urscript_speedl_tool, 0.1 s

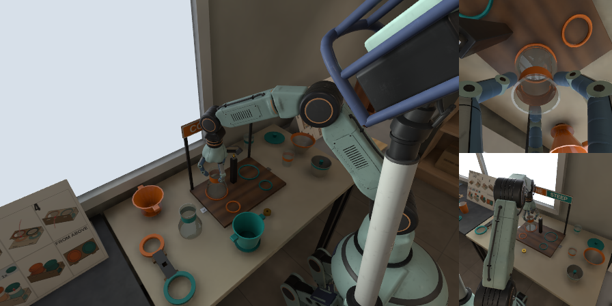R -54 718 740, 0 100 0, -51 0 -86, 56, tips 0 -36 146, 32 18 146, -31 18 146. Base. Camera 841, 0 64 77, 100 0 0

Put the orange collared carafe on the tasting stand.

speedl(in_tool([0.000, -0.002, -0.076, 0.00, 0.00, 0.00]), a=5)
rq_move(102)
set_thumb([0.000, 0.000, 0.000])
set_index([-0.012, -0.010, 0.001])
set_middle([0.012, -0.009, 0.001])
set_base([0.000, 0.000, 0.00])
